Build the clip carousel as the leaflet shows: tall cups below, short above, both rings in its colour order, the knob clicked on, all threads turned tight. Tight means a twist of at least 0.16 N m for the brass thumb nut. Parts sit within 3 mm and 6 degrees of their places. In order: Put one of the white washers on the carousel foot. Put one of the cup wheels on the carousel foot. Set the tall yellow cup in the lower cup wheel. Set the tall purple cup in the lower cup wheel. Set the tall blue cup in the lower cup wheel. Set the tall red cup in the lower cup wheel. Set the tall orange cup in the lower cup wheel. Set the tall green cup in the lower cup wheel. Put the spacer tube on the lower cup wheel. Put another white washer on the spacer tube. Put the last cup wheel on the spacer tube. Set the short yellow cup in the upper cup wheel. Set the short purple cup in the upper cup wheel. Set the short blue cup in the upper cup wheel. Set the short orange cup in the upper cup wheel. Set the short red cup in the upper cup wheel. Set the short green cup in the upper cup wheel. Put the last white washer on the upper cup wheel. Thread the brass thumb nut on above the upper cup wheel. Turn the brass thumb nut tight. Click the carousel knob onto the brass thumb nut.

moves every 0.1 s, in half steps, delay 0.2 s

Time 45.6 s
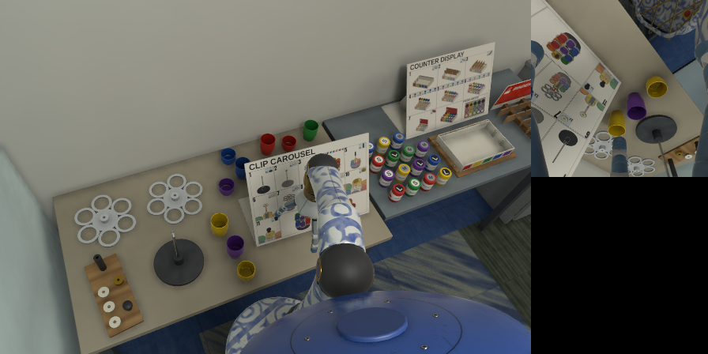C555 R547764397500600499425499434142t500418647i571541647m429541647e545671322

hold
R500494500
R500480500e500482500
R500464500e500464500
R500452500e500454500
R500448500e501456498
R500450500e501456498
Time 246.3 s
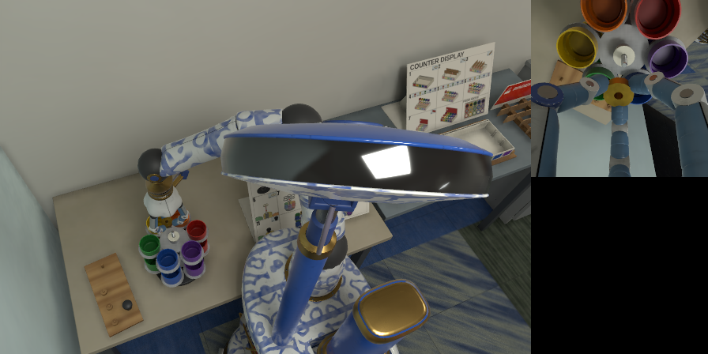C555 R454758391500600500551500414023t500480646i517509646m483510647e529663394

hold
hold
R500516502498500502500
R502530502498500504500
R502532500
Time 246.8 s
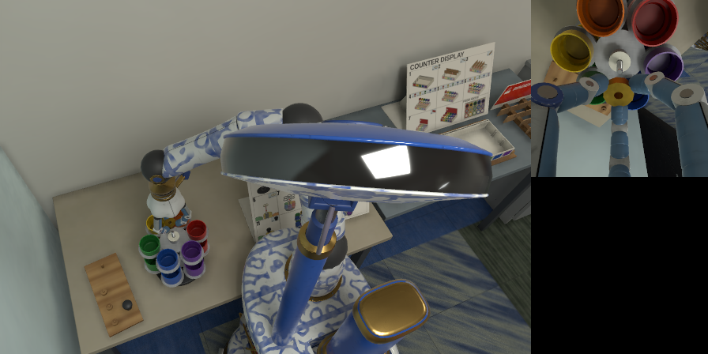C555 R455759391501600500554499416023t500479646i517510646m483510647e529663395

R502526498t500510495i488495494m514491492
R502520500t500509496i489496495m512492493
R500514502
R500510500m513492494
R500508498
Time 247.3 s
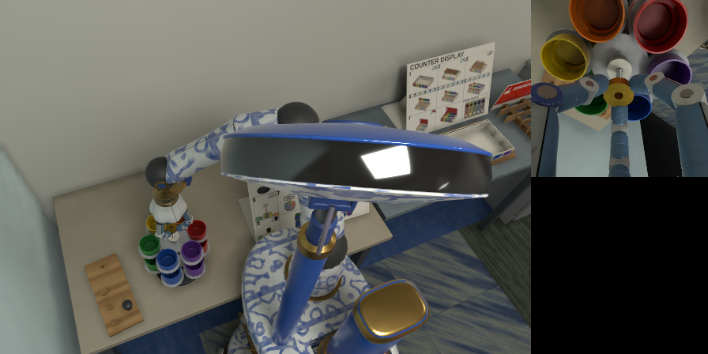C555 R455766391499600499554500416023t500480646i517510646m483510647e527664397

R500506500
R500506500
hold
hold
hold
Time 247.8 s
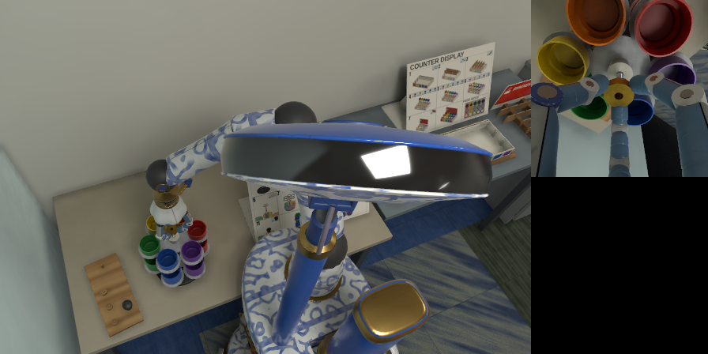C555 R455768391499600499554500416023t500480646i516510646m483510647e526665398

R500506502498458502500
R500514502498416502500
R500516502500398502500i490494495m515492492
R500516500500396500500t499510495i488493494m516491491
R500516500500396500500t499511495i486492493m518490490
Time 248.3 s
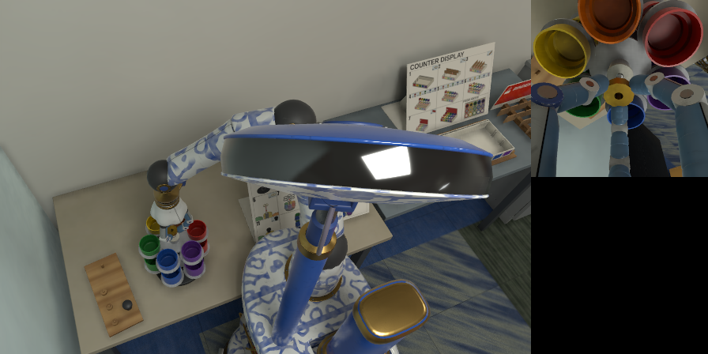C555 R455770391498600498576500435023t500480646i516510646m483510647e526666402

R500516502500406500500t499512494i485493492
R500508502500442502500t499512495e498524536
R500502500500486502500e501510516
R500500500500536500500
R502500500500574500500t499510496i488494495m515491492
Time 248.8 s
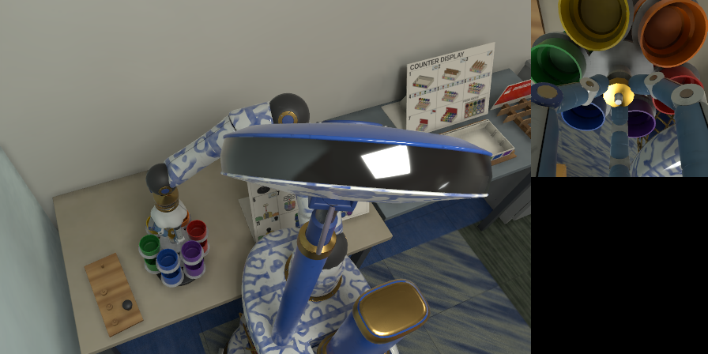C555 R455774391500600497599500511023t500480646i516510646m483510647e525674413

R502500500500600500500t499508497i490496496m513492494
R502500500500610500500t499510496i487495495m515490492
R502502500500614500500t499511495i486494493m517489491
R502502500500616500500t499512495i485494493m518489490
R502500500498614500500t499512495
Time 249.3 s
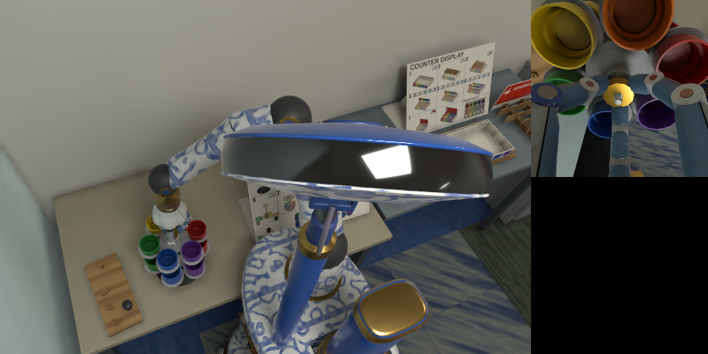C555 R455774391498600498585500448023t500480646i517509646m483510647e525669406

R502500500498614500500t499512495
R502502500500616498500
R500500498500616498500
R500500498500616500500
R500502500500614500500
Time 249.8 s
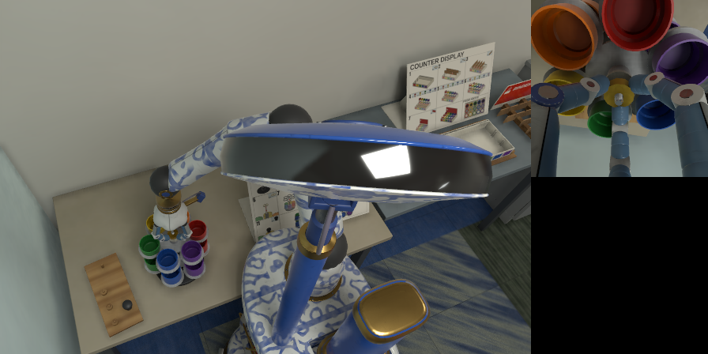C555 R455774391497600500497500400023t500481646i516510646m483511647e524664395

R500500498500614498500
R500500500500614498500
R500502500500616500500
R498500500500616500500
R498500500500616500500
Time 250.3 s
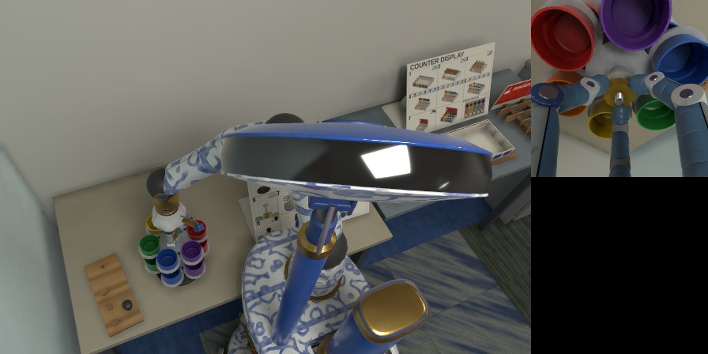C555 R455774391500600502412500453023t500481646i517510646m484511647e521663387

R498502500500616500500
R498500500500614500500
R498500502500614500500t499511495i484495493m517488490
R498502502500614500500
R500500502500616500500
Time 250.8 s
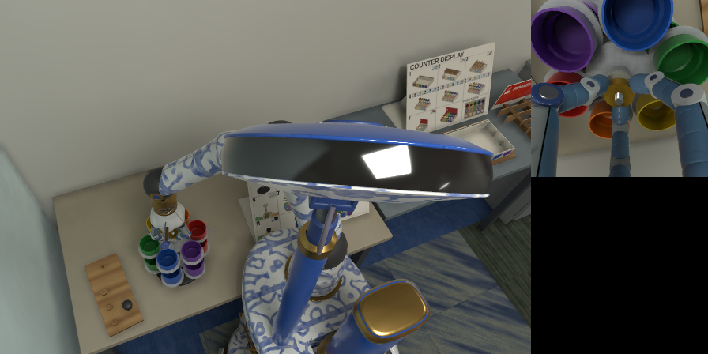C555 R455774391502600501415501553023t500481646i517509646m484511647e519663383

R500500502500616500500
R500502502500614500500
R500500502500614500500
R500500502500614500500
R500502502500616500500
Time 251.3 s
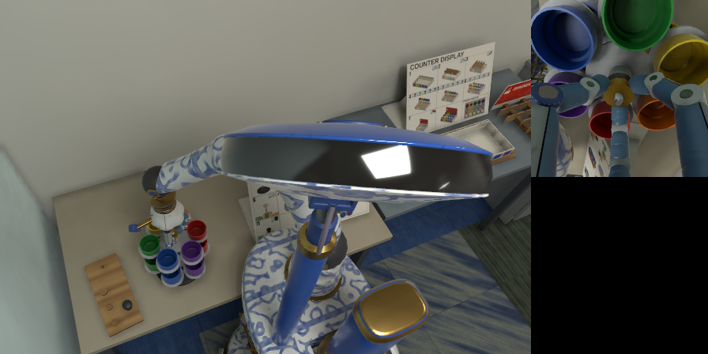C555 R455774391503600499504501600023t500480646i516510646m483510647e517663379

R502500502500614500500
R502500502500614500500
R502502502500614500500
R502500502500606500500
R502500500500590500500
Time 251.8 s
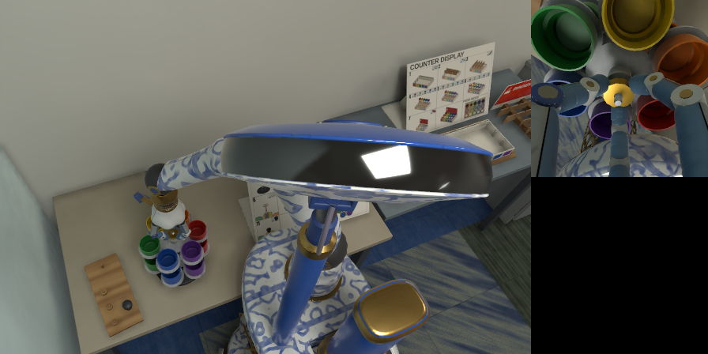C555 R455774391501600496589501547023t500480646i516510646m483510647e517663375

R500500500500556500500
hold
Rt499509496i489496495m515491492
Rt499507497i492497497m513492494
R500502502t499506497i494498497m510494495
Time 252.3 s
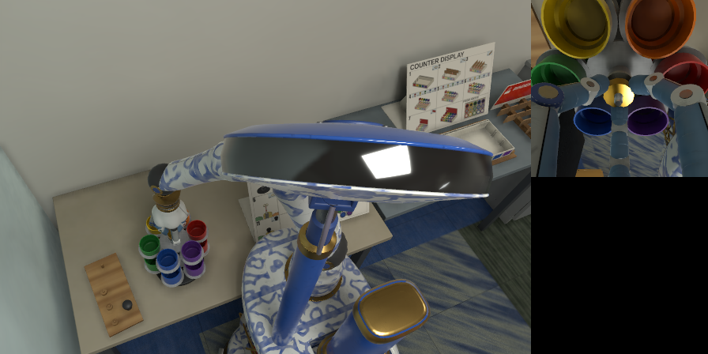C555 R455774391499600496599501483023t500480646i516510646m483510647e517662372

Rt500502499i497499499m504498498
R500500502500502500500t500499500i500500499m499500500
Rt500499500i501500500m499500500
R500500500500496500500t500498500i502501500m499500500
R500500498504466498500t500498500i502501500m499501500
R500500496506432498500t500495500i505503500m495503499
R500500496504406500500t500494500i505503500
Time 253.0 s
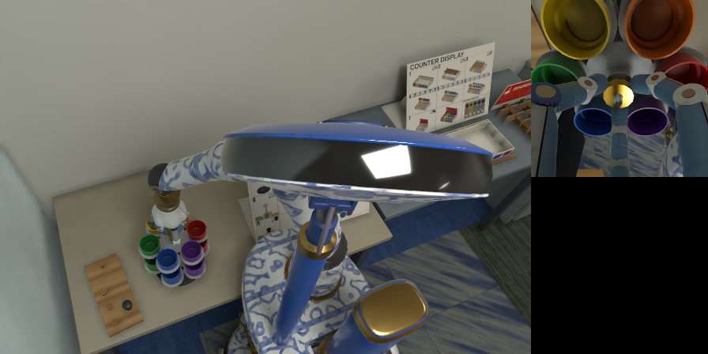C555 R455774391499600497599500484027t500478646i518511646m480511647e517662373

R500500500502396502500t500496501i505502501
R500500500500392500500
R500500500500392500500
R500500500500390500500
R502498500500392500500
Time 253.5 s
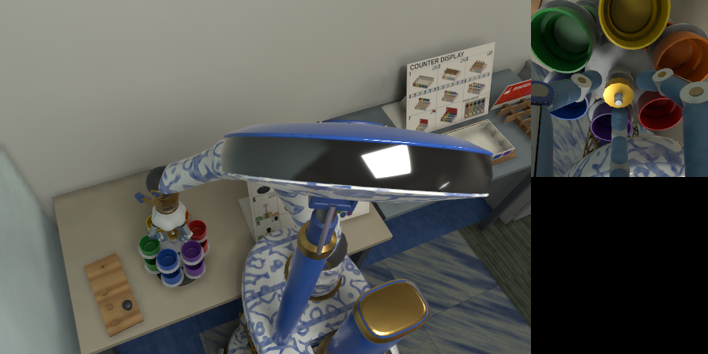C555 R455774391500600499579500561040t500472647i524514647m476514646e518662375

R500498500500392500500
R500500500500390500500
R500500500500390500500
R500500500498390500500
R500500500498392500500
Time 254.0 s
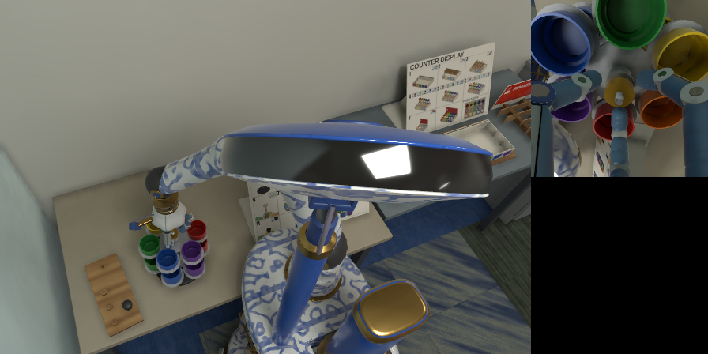C555 R455774391500600500492500600040t500472647i524514647m475514646e519662379

R500500502500392500500
R500500500500392500500
R500500500500390500500
R500500500500390500500
R502500500500390500500
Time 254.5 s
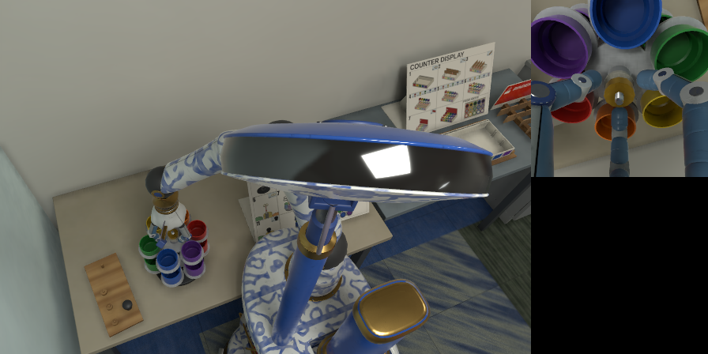C555 R455774391500600499412501547040t500472647i524514647m475514646e520663383

R500500500500392500500
R500500500500392500500
R500498500500392500500
R500498500500392500500
R500500500500390500500
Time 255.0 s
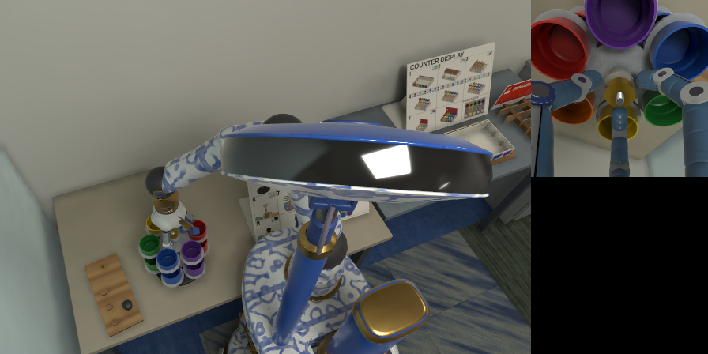C555 R455774391500600499413500451040t500472647i524514647m475514646e521664388

R500500500500390500500
R500500500500392500500
R500500500500392500500
R500500500500392500500
R502500500500392500500
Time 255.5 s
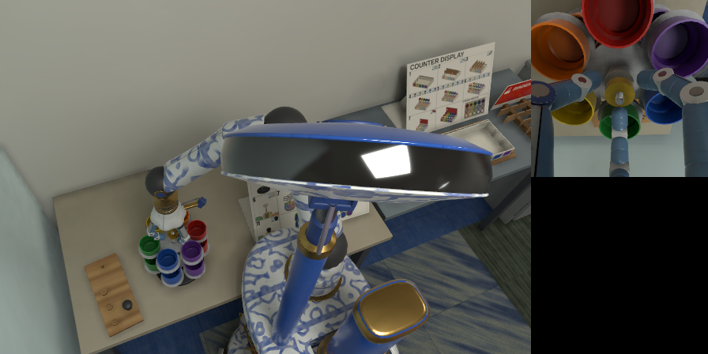C555 R455774391501600499494499400040t500472647i524514647m475514646e522665395

R502500500500392502500
R500500500500392502500
R500500502500392500500
R500500500500392500500
R500500500500400500500
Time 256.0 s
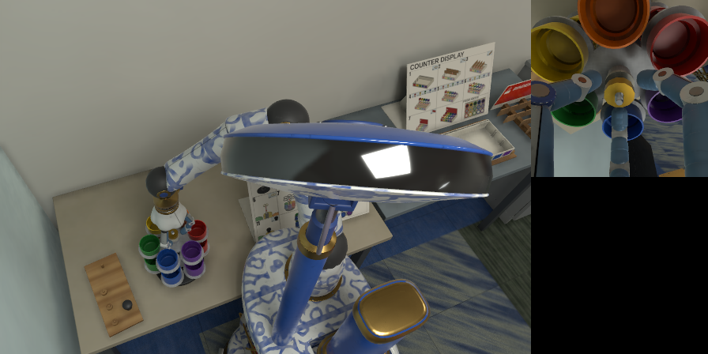C555 R455774391500600500581500441040t500472647i524514647m475514646e523668403

R500500500500414500500e504536554
R500500500500448500500
hold
R500500498500498500500
hold
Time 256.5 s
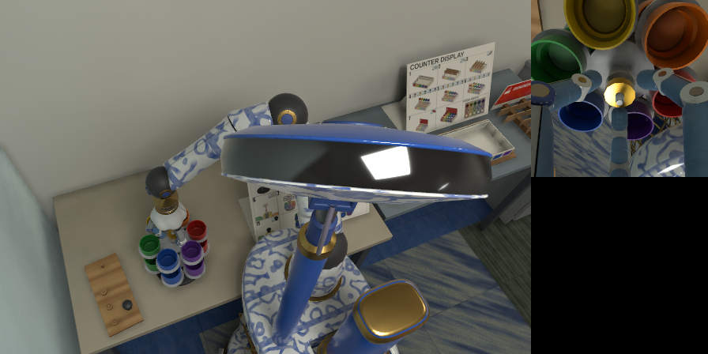C555 R455774391500600499599500516040t500472647i524514647m475514646e524675415

Rt500504500i497499500m502499501
Rt500506500i495497500m504498501
Rt500506500m504498500
Rt500506500i495497500m505497500
Rt500506500i495497500m505497500
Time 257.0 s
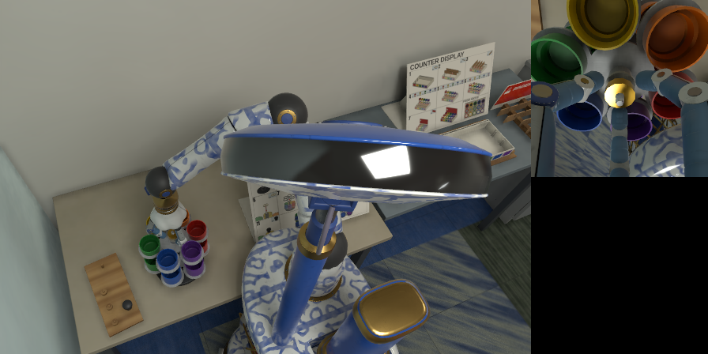C555 R455774391500600500598500517035t500476647i522513647m477514647e524675415

Rt500504500i495497500m505497500
Rt500503499i497499499m502499499
R502500500t500507496i491495495m508495495
Rt500512494i485492492m514492492
Rt500515493i482490490m517490491
R502498500500506500500
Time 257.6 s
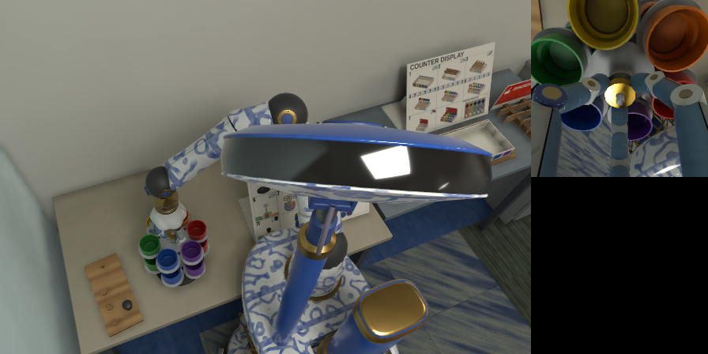C555 R455774391500600500599500517025t500481647i518510647m481511647e524675415

R502498500500538500500m516492492
R502496500500572500500
R502496500500598500500
R502498500500610500500
R502496500500616500500
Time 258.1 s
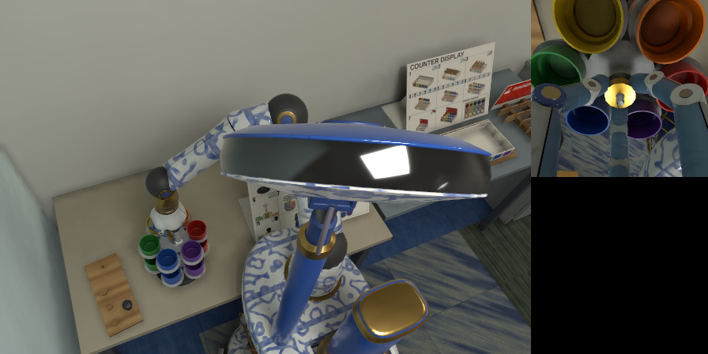C555 R455774391500600500600500491023t500481647i517509647m483510646e524673412

R502496500500616500500
R502498498498616500500
R502498498498616500500
R500496498500614498500
R500496498500614498500
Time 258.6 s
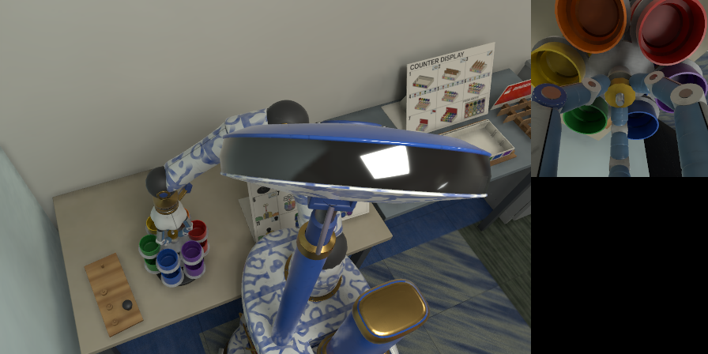C555 R455775391500600499543499410023t500481647i517509647m483510646e523667401

R500498498500614500500
R502496498500616500500
R500496498500616500500
R500498498500614500500
R500498498500614500500
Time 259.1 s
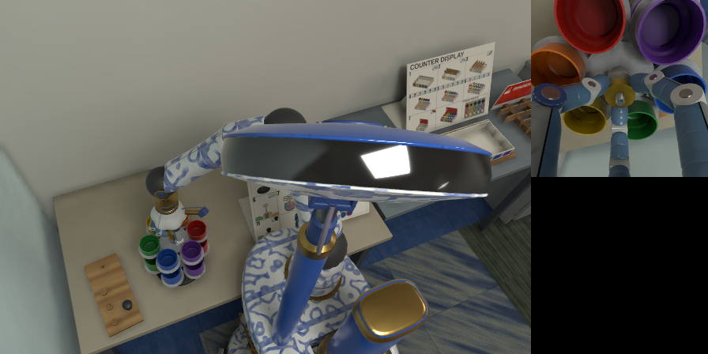C555 R455775391500600499444500417023t500481647i517509647m483510646e522665392

R500496498500614500500
R500496500500616500500
R500498500500616500500
R498498500500616500500
R498496500500614500500
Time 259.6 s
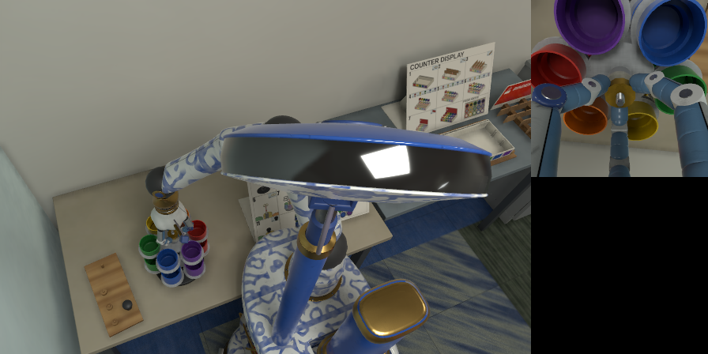C555 R455775391501600499400501507023t500481647i517509647m483510646e520663386

R498496500500616500500
R500498500500614502500
R500498500500614502500
R500496500500614500500
R500496502500614498500i483490490m515492492
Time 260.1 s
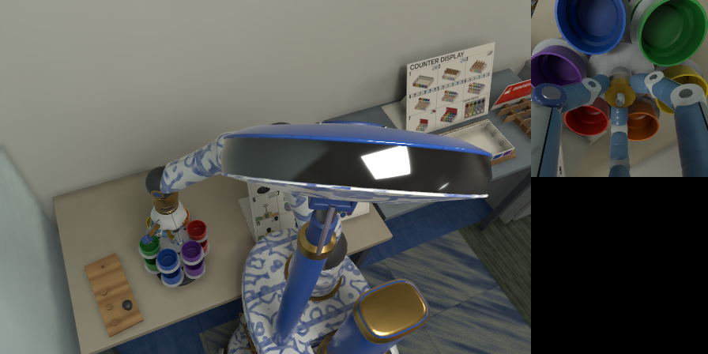C555 R455775391500600499457501590023t500481647i517509647m483510646e519663381

R500498502500614500500
R500498502502616500500
R500496502500616500500
R500496500500614500500
R502498502500612500500
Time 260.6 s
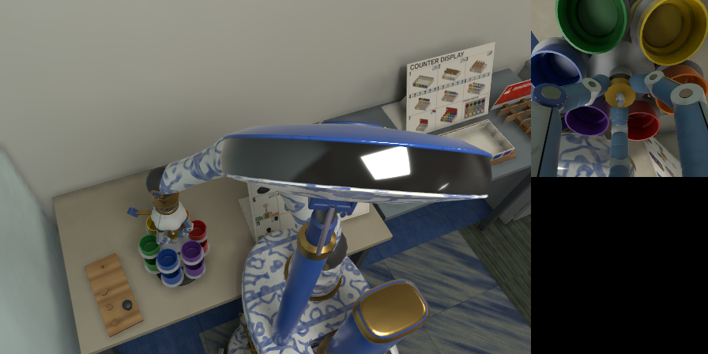C555 R455775391500600499557501582023t500481647i517509647m483510646e518663377

R502498502500606498500
R502496502500592498500
R502496500500556500500
hold
hold
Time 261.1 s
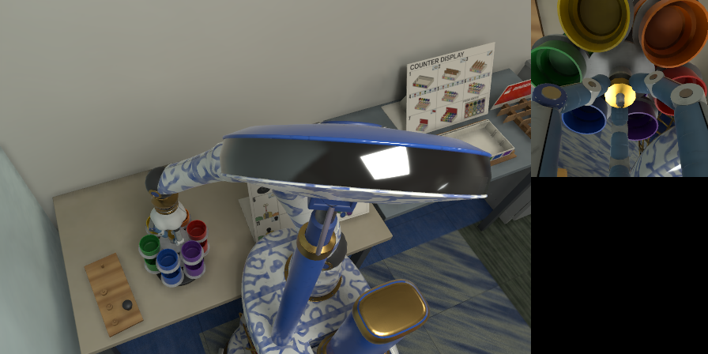C555 R455775391500600499600500499023t500481647i517509647m483510646e517663373

hold
R502496500500500500500t500507497i491495496m507496497
R502496500500502500500t500499500i499500500m501500500
Ri501500500m499500500
R502498500500496500500t500499500i501501500m499501500
R502498500500466500500t500499499i501501499m498501499
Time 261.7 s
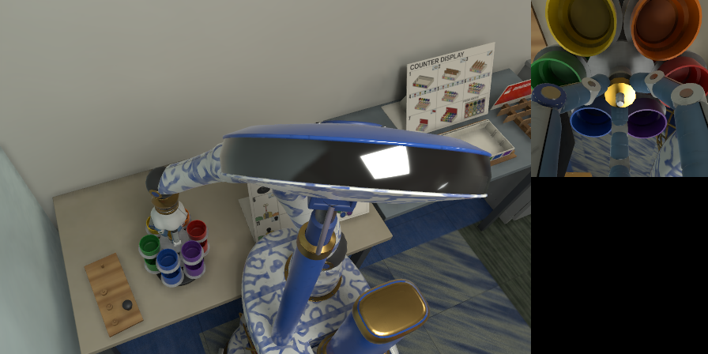C555 R455775391500600499599500490025t500480647i518509647m482511647e517663372

R502498500500432500500t500498499i502501499m498502499
R500498500500408500500t500492500i505504500m494504500
R500498500500398500500t500493500m496503501
R500500502500392500500t500496500
R500500500500392500500i501501500m499500500
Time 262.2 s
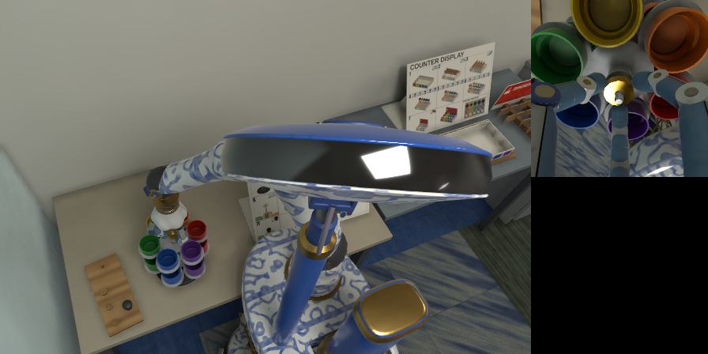C555 R455774391500600499595500532033t500475647i521511646m479513646e518662374

R500500500500392500500
R500500500500392500500
R502500500500392500500
R500498500500392500500
R500498500500392502500
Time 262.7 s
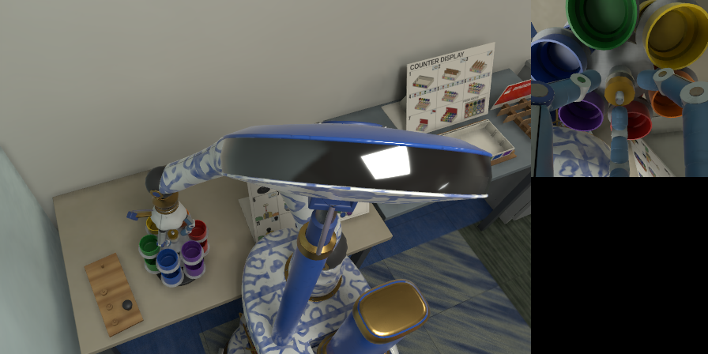C555 R455774391501600499526501597040t500471647i524514647m476514646e519662378

R500500500500390500500
R500500500500392500500
R500500500500392500500
R500500500500392500500
R500500500500392500500
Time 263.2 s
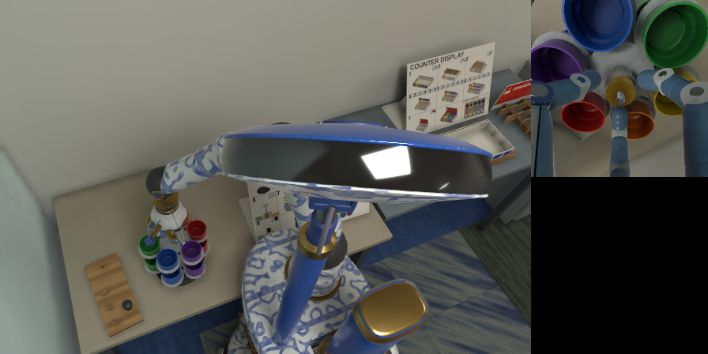C555 R455774391500600500433500575040t500471647i524514647m476514646e520663382

R500500500500392500500
R502498500500392500500
R500498500500392500500
R500500500500392500500
R500500500500392500500e503506530
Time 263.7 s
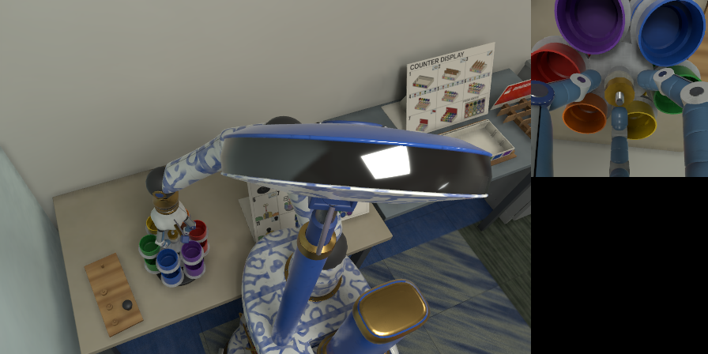C555 R455774391500600500401500486040t500471647i524514647m476514646e521663387

R500500500500392500500
R500500500500392500500
R500500500500392500500
R500500500500394500500
R500500500500392500500
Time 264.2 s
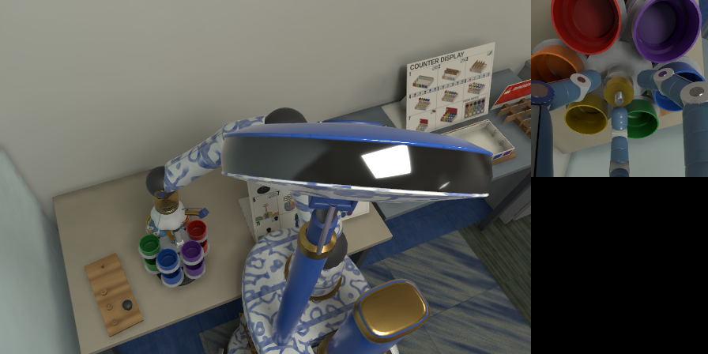C555 R455774391500600499458499409040t500471647i524514647m476514646e522665394

R500500502500392500500
R502500500500392500500
R502500500500394502500
R500498500500392502500
R500500500500392500500
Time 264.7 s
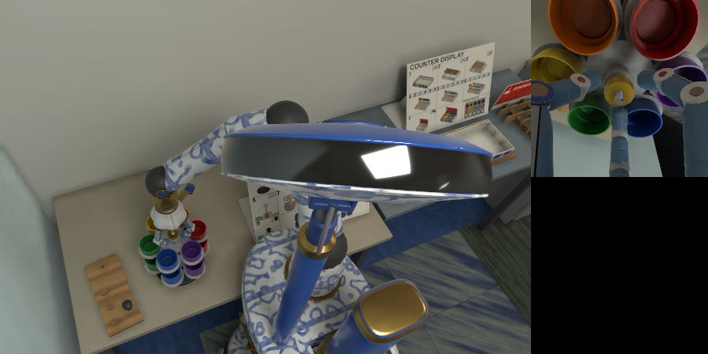C555 R455774391501600499553499415040t500471647i524514647m476514646e523668402

R500500500500394500500
R500500500500402500500
R500500500500414500500e502530544
R500500500500448500500
hold
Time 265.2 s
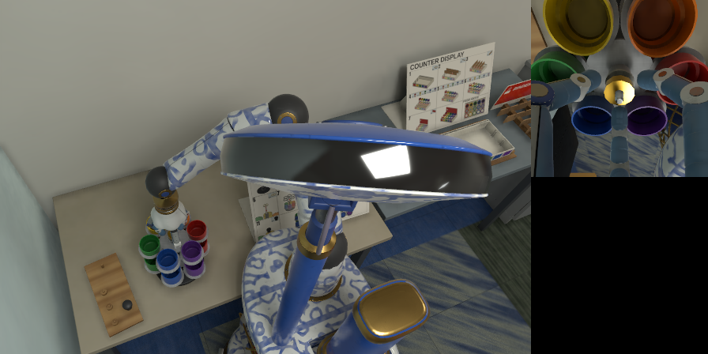C555 R455774391500600499600499495040t500471647i524514647m476514646e524673412

hold
hold
Rt500503500i497498500m502499500
Rt500505500i495497500m504498500
Rt500505500m504498500
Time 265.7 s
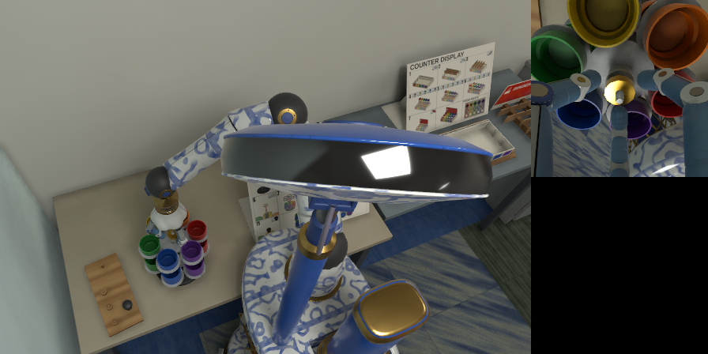C555 R455774391501600499598500518040t500471647i524514647m476514646e524676416

Rt500505500i495497500m504498500
Rt500505500i495497500m504498500
Rt500505500i499499500m504498500
Rt500501500m504497500
Rm504497500
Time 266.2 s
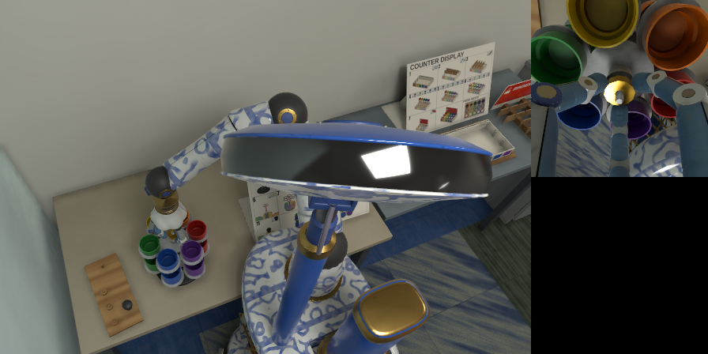C555 R455774391501600499598500518027t500478647i519511647m481511647e524676416

Rt500506497i491495496m505497497
Rt500511496i486492494m509494495
R500500500500506500500t500512495i486492493m510494494
R500500500500536500500
R500500500500572500500t500510496i488492494
R500500500500598500500m510493495
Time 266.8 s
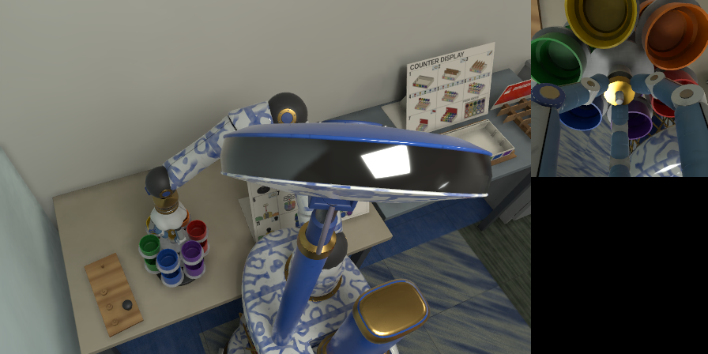C555 R455774391501600499599500513023t500480647i517510647m484510646e524676416

R500500500500610500500t500511495i486491493m511492494
R500500500500614500500t500513495i484490492m513491493
R500500500500616500500t500514494i483489491m515490492
R500500500500616500500
R500500500500614500500
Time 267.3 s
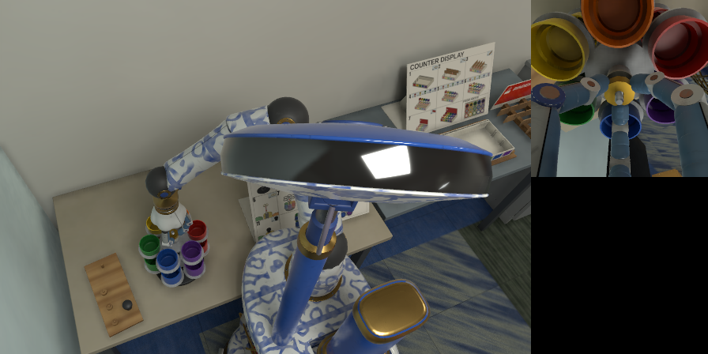C555 R455774391500600499570499428023t500480647i517510647m484510646e523670406

R500500500500614500500m514490492
R502500500500614500500
R502500500500614498500
R502500500498614498500
R502500500500614500500
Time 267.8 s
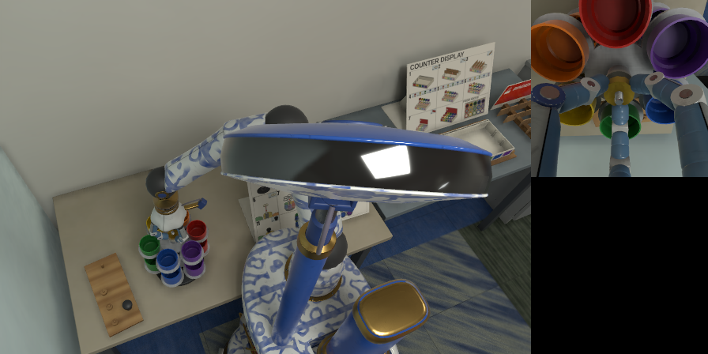C555 R455774391500600500473500404023t500480647i517510647m484510646e522665396

R502500500500614500500
R502500500500616500500
R502500500500616500500
R502500500500614500500
R502500500500614500500
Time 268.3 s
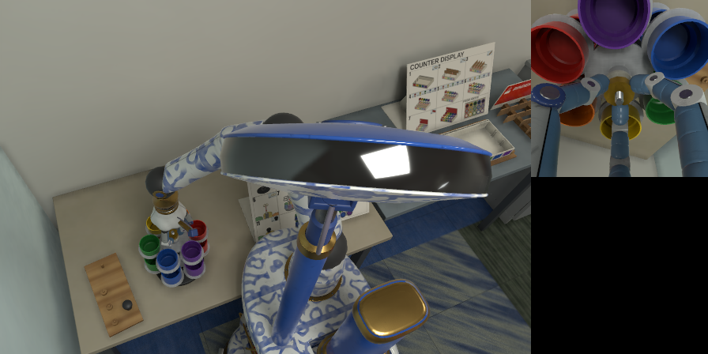C555 R455775391500600499403500476023t500481647i517510647m484510646e521664389

R502500498500614500500
R502500498500614500500
R502500498498614500500
R502500500500616500500i484488491m514489491
R502500500500614500500
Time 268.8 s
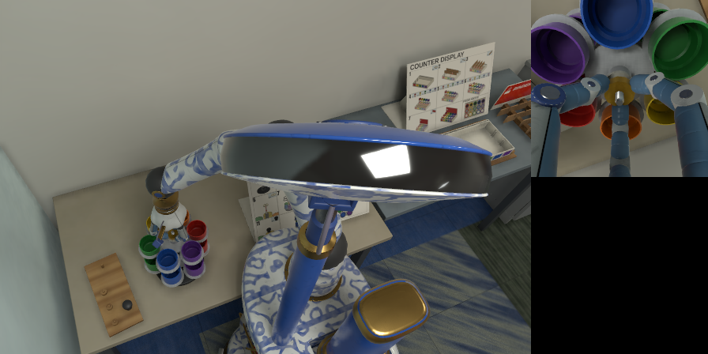C555 R455775391500600499431501572023t500481647i517510647m484510646e520663383

R502500498500614500500
R502500498500616500500
R500500498500616500500
R500500500500614500500
R500500500500614500500
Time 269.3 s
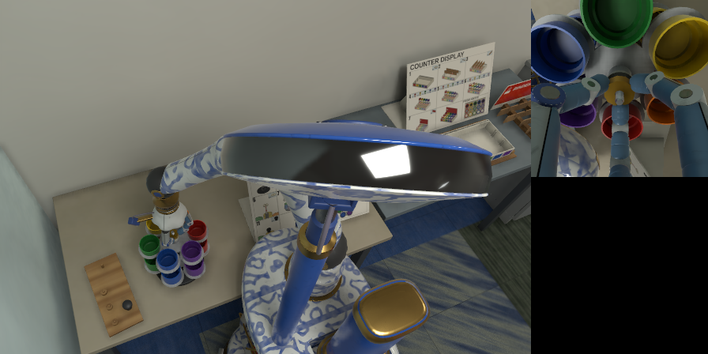C555 R455775391500600499528501596023t500481647i517510647m484510646e519662379

R500500500500614498500
R500500500500614500500m513488492
R500500500500606500500
R502500500500592500500
R500500500500556498500
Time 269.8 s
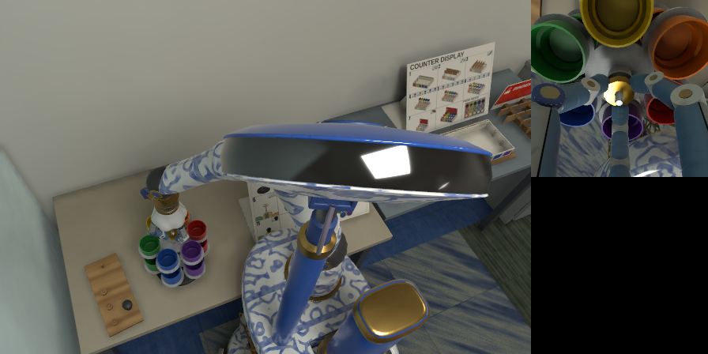C555 R455775391500600499597500524023t500480647i517510647m484510646e518662374

hold
R500500500500502500500t500513495i487491493m511490494
Rt500511495i489492494m508492495
hold
Rt500508496i492494496m507494496
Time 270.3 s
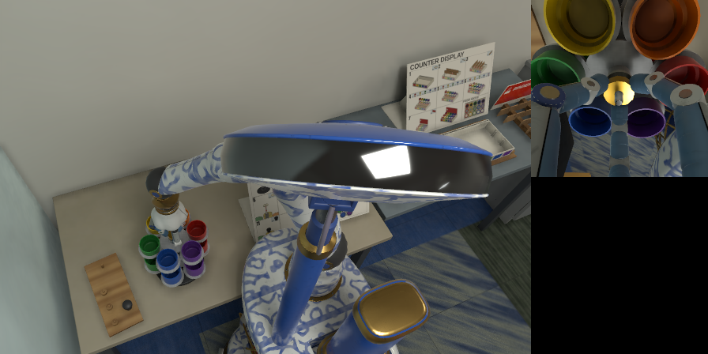C555 R455775391500600499600500491023t500480647i517510647m484509646e517662372

Rt500503499i497498499m502498499
R500500500500502500500t500499500i501500500m499500500
Rt500499500i501501500m499501500
R500500502500496500500t500498500i501501500m499501500
R500500502500466500500t500498500i502501500m498501500
R498500502500432500500t500495500i505502500m495502500
R498500500500408500500t500495500i505503500m494503500
